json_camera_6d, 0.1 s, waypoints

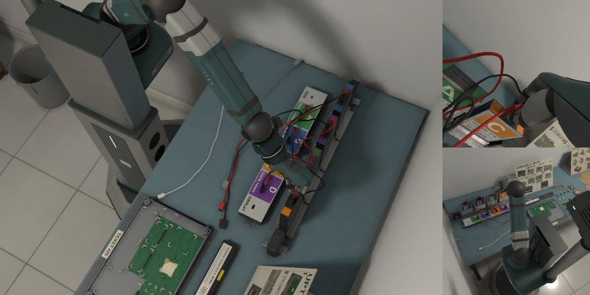R 196 114 1332, 5 60 80, 81 44 -38, 0, tips 12 39 124, 16 56 126, 7 45 63. Base. Camera 1431, -7 -44 -89
{"arm": {"position": [0.196, 0.114, 1.332], "rotation": [0.580, -0.668, 0.467, 0.813, 0.439, -0.382], "gripper": 0.000, "thumb": [0.012, 0.039, 0.124], "index": [0.016, 0.056, 0.126], "middle": [0.007, 0.045, 0.063]}, "base": [0.000, 0.000, 0.000]}

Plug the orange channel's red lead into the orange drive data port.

{"arm": {"position": [0.195, 0.114, 1.331], "rotation": [0.576, -0.670, 0.468, 0.816, 0.442, -0.373], "gripper": 0.000, "thumb": [0.016, 0.050, 0.120], "index": [0.018, 0.045, 0.122], "middle": [0.007, 0.045, 0.063]}, "base": [0.001, 0.000, 0.000]}
